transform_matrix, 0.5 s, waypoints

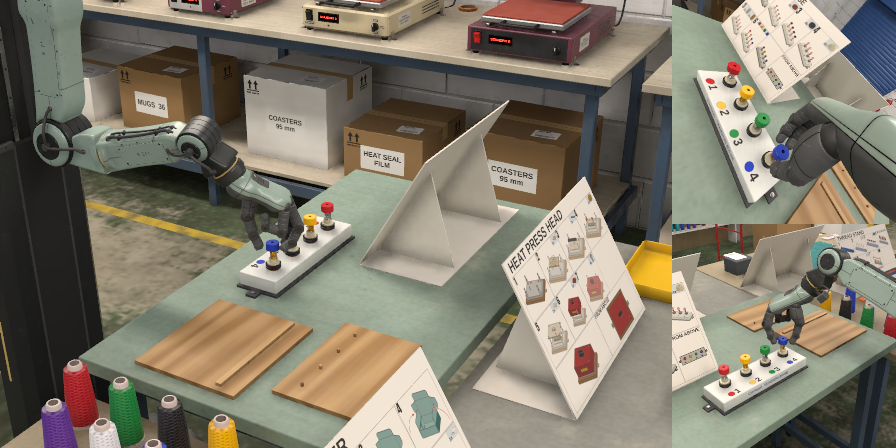R 464 126 98, 0 0 -100, 81 59 0, 33, tips 20 31 149, 31 83 151, 8 83 150, -14 50 72. Base. Camera 1587 -1248 988, -52 74 -43, 82 57 -2
matrix: -0.586 0.810 0.004 0.464 0.810 0.586 -0.001 0.126 -0.003 0.002 -1.000 0.098; gripper: 0.033; thumb: 0.020 0.031 0.149; index: 0.031 0.083 0.151; middle: 0.008 0.083 0.150; ring: -0.014 0.050 0.072
base: 0.000 0.000 0.000

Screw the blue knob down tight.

matrix: -0.974 0.228 -0.003 0.466 0.228 0.974 -0.004 0.126 0.002 -0.004 -1.000 0.097; gripper: 0.031; thumb: 0.020 0.030 0.149; index: 0.031 0.082 0.151; middle: 0.008 0.082 0.150; ring: -0.014 0.048 0.080
